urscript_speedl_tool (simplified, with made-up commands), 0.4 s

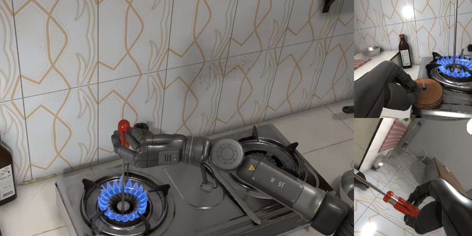R -41 741 850, -70 2 72, -72 3 -70, 17, tips 16 31 124, 25 63 125, 6 63 125, -10 43 56, -22 41 51. L -86 985 708, 10 76 64, 74 38 -56, 0, tips 14 -42 123, 22 -51 126, 4 -50 125, -13 -51 122, -28 -53 109. Base. Camera 1016, 6 63 78, 100 -9 0

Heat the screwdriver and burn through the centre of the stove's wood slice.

right: speedl(in_tool([0.000, 0.000, 0.000, 0.00, 0.00, 0.00]), a=5)
right: rq_move(249)
right: set_thumb([0.000, 0.000, 0.000])
right: set_index([0.000, 0.000, 0.000])
right: set_middle([0.000, 0.000, 0.000])
right: set_ring([0.000, 0.000, 0.000])
right: set_little([0.000, 0.000, 0.000])
left: speedl(in_tool([0.000, 0.000, 0.000, 0.00, 0.00, 0.00]), a=5)
left: rq_move(255)
left: set_thumb([0.000, 0.000, 0.000])
left: set_index([0.000, 0.000, 0.000])
left: set_middle([0.000, 0.000, 0.000])
left: set_ring([0.000, 0.000, 0.000])
left: set_little([0.000, 0.000, 0.000])
set_base([0.000, 0.000, 0.000])
